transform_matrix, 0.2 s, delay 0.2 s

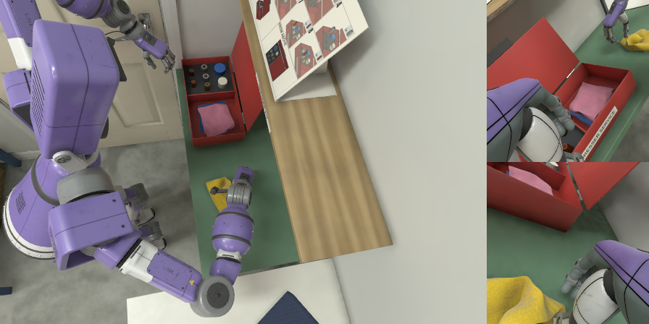R 489 -140 45, 0 0 -100, 69 72 0, 26, tips 15 26 124, 21 67 125, 4 67 125, -13 68 122. L 377 331 213, 4 -3 -100, -75 65 -5, 31, tips 15 -24 124, 21 -69 125, 4 -70 125, -13 -70 122. Base. Camera 259 -389 1113, 24 28 -93, 89 -43 11
right matrix: -0.720 0.694 0.002 0.489 0.694 0.720 0.002 -0.140 0.000 0.002 -1.000 0.045; gripper: 0.026; thumb: 0.015 0.026 0.124; index: 0.021 0.067 0.125; middle: 0.004 0.067 0.125; ring: -0.013 0.068 0.122
left matrix: -0.655 -0.755 0.041 0.377 -0.756 0.654 -0.032 0.331 -0.003 -0.052 -0.999 0.213; gripper: 0.031; thumb: 0.015 -0.024 0.124; index: 0.021 -0.069 0.125; middle: 0.004 -0.070 0.125; ring: -0.013 -0.070 0.122
base: 0.000 0.000 0.000

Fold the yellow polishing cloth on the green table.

right matrix: -0.720 0.694 0.001 0.488 0.694 0.720 0.002 -0.140 0.000 0.002 -1.000 0.035; index: 0.021 0.068 0.125
